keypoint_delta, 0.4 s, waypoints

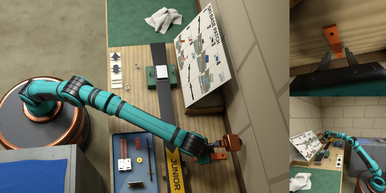R 294 1209 315, 50 87 4, -7 0 100, 46. Base. Camera 1247, 0 89 45, 100 0 0

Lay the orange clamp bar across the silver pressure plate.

R509519500 B500500500
